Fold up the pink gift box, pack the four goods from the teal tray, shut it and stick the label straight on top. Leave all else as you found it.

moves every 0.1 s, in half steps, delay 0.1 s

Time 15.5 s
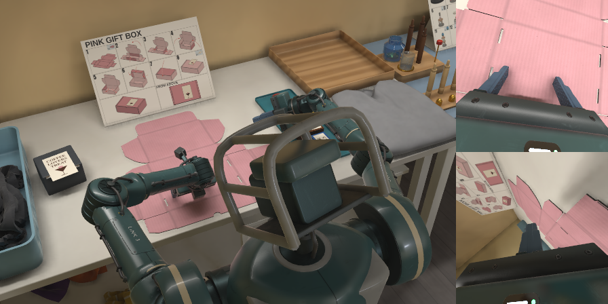C539 R514734583414546522532583455000e585707500 L465753524477580556592500538090e428682444

L529516429e490486490
L528516431
L524516440
L518516451
L512516469
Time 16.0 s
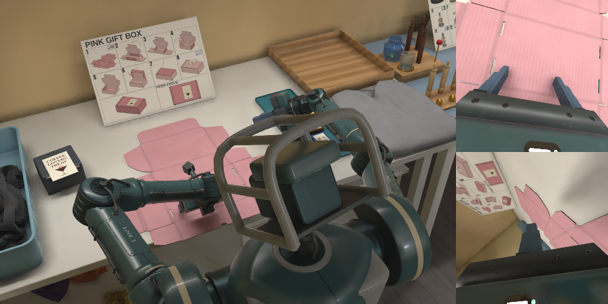C539 R514734583414546522532583455000e585707500 L470753510477579556592500538090e426679441

L506516482494498498500
hold
hold
hold
L507516480494502498500
L513516467
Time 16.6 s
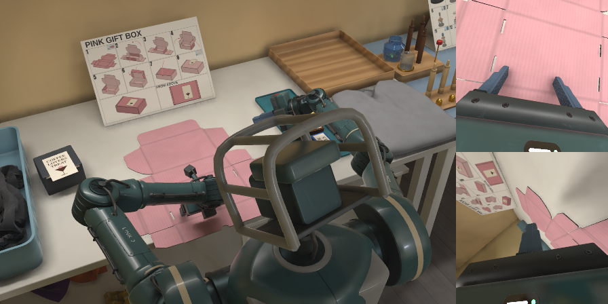C539 R514734583414546522532583455000e585708500 L471753509477579556592500539090e426679441

L516516459496502499500
L516516459496502499500
L510516470
L505516484494502498500
L502516491
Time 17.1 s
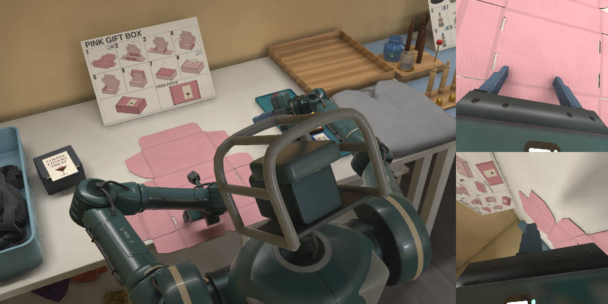C539 R514734583414546522532583455000e585708500 L474753502477579557593500537090e425679440

hold
L502514491e503496502
R499502502 L502498491
R496506502 L503480487
R495508504 L506464469498498499500
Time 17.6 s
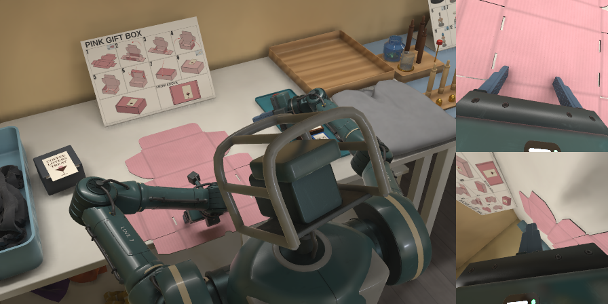C539 R514735583414546522532583455000e584707500 L474753501478581555593500537090e425677440

R494508505 L512462446498496499500
R491512505502502501500 L514474433500496500500
R487518507503506500500 L513488437500496500500e499486494
R488520509503506500500 L510510457e503498502
R487518507503506500500 L507528478e505514509
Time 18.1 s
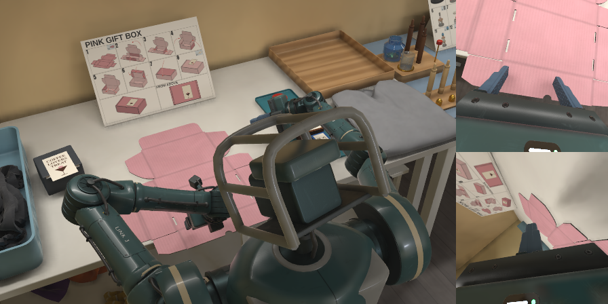C539 R512738585414545525531584455000e580708500 L477746487477581554592500540090e423673437

R488518506503506500500 L506544489e509524515
R491514505503504500500 L502546494
R495508504503504500500 L501542498
R496504502 L499536502
R500504503 L498530503
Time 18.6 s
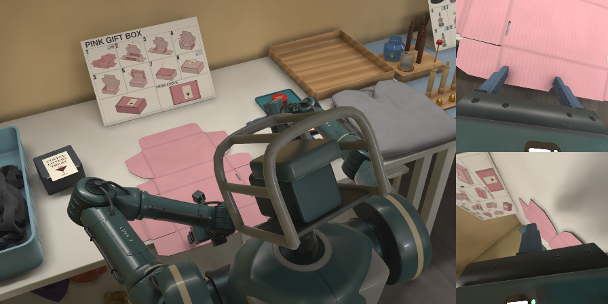C539 R509741586416545529530585456000e580710499 L478756485477580555592500540090e425680440

L498526503
L498514503
R500500500
hold
hold
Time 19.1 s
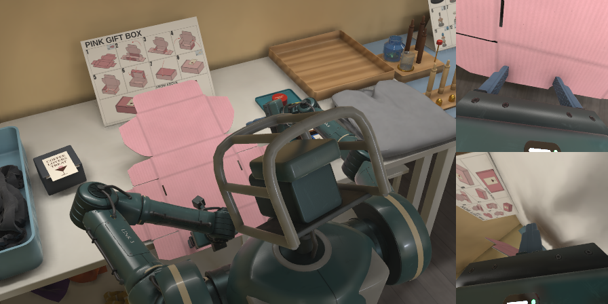C539 R509741586416545529530585456000e579710499 L477760486477581555592499540090e425682441

L500500497
R497502500 L501498496
R485508496 L501498496499498502500
R469512494 L501498496
R451520488
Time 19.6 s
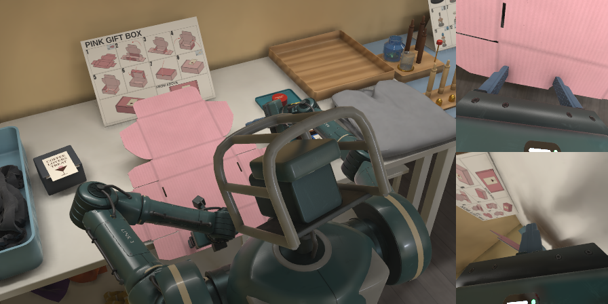C539 R507742586416545529530585456000e577711499 L478759485477581554592499540090e425681441

R435522483
R429518478
R431510477
R445506480500498500500
R458504485 L498500499
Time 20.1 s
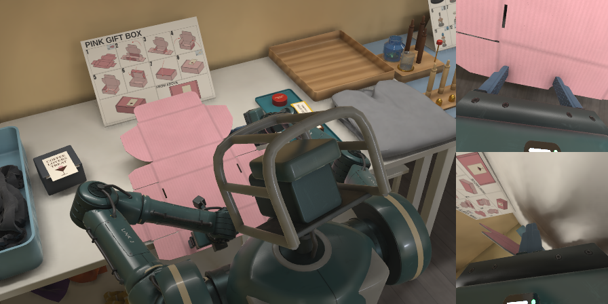C539 R491746581415545529530585456000e569713498 L478759485477581554591499540090e425681441

R478500493 L500492497
L500480500
L497466508e498472493
L493454520e494464488
L481448541e492466484
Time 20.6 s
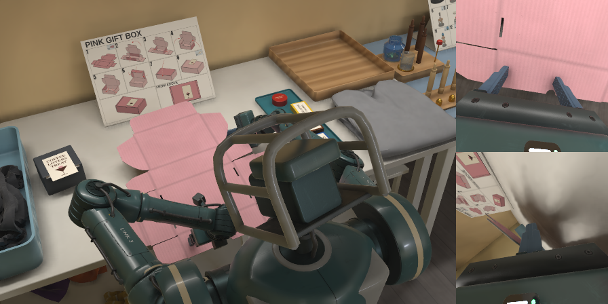C539 R486747580415545528530585457000e567713498 L477754485476581554592500540090e424676439

L471450564e492472484
L463460580e496480489
L461474586
L460490588
L462506582
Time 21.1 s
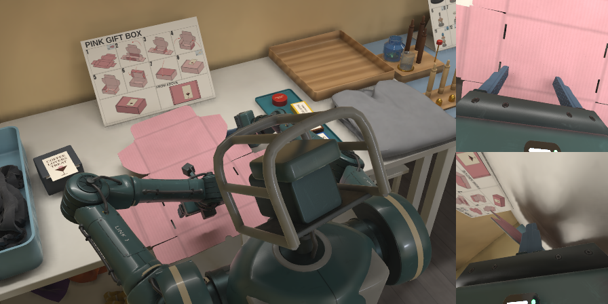C539 R486747580415545529530585457000e568713498 L469744504476581554591500540090e423673437

L473526558
L486540532e509524515
L495544514e509520512
L495542509
L496542505
